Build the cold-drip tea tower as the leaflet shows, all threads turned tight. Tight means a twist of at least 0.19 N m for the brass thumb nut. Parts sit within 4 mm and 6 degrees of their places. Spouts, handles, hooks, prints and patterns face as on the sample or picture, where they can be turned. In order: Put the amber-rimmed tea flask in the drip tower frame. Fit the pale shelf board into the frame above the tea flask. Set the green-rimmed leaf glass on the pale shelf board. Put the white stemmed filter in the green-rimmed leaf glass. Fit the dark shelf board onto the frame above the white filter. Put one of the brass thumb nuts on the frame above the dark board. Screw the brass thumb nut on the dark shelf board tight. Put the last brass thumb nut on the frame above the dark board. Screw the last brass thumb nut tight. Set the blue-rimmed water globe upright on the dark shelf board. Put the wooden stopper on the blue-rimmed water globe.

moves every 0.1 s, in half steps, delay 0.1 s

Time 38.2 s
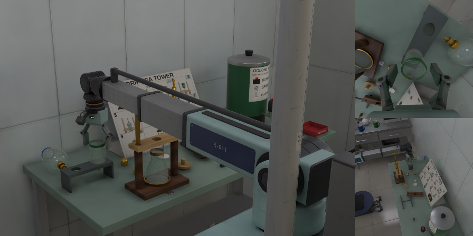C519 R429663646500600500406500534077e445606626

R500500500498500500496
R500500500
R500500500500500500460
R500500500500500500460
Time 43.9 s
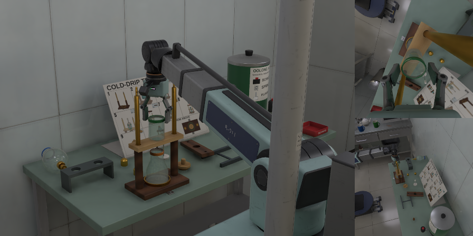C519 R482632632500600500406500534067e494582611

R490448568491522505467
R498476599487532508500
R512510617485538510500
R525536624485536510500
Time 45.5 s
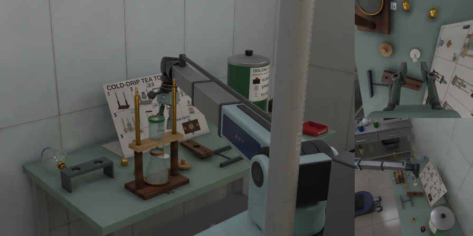C519 R488661692489598486423500564034e502605676

hold
hold
hold
R498514498
R498526496
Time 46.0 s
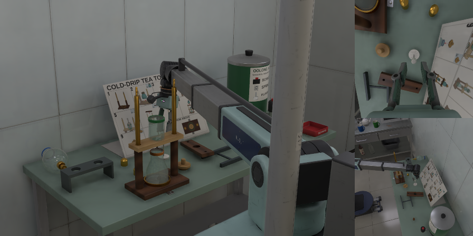C519 R487665693489599487423500564034e501609677

R495536495
R495536495
R495532495
R498524496
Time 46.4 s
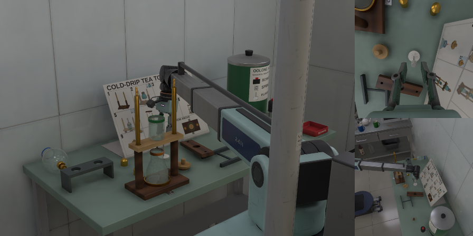C519 R486670693489599487423500564034e501614676

hold
R500506500
hold
R500502500500500500497
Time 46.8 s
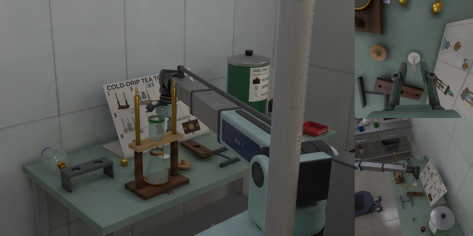C519 R486673692489599487423500564034e500616676

hold
R500500500500500500467
hold
hold
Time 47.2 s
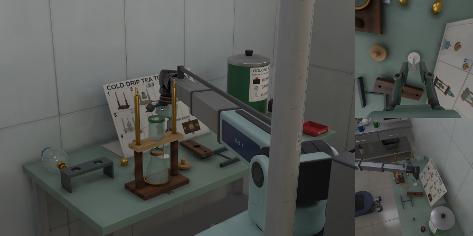C519 R486673692489599487423500564019e500616676

hold
hold
hold
R500480500
R502456498
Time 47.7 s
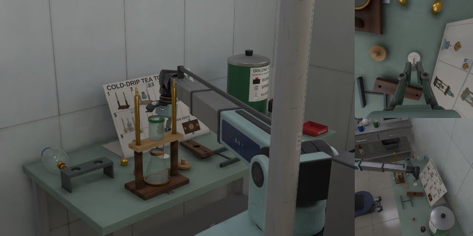C519 R486673692489599487423500564012e500616676

R503424494
R507400489
R510384485
R512374484
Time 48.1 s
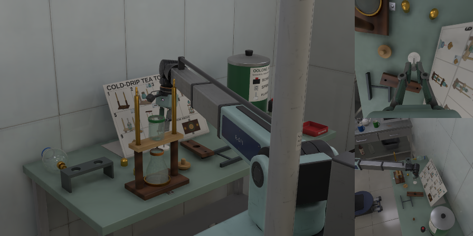C519 R486663691489599487423500564012e501608675

R512370482
R512368480
R511368474
R510370467
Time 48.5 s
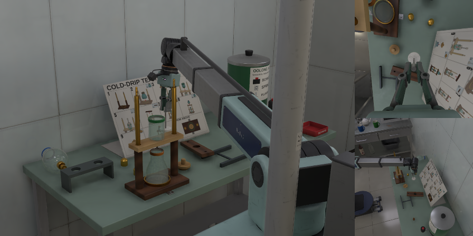C519 R489639688489599487423500564012e502589672

R506378449
R500390430
R493410408
R487430393
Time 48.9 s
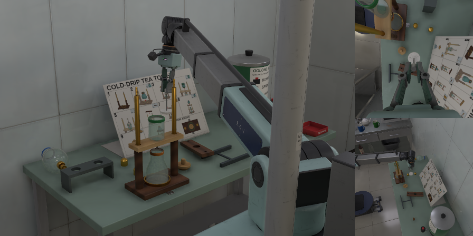C519 R489620680489599487423500564012e504571665

R484448381
R481458375
R480462371
R480464371
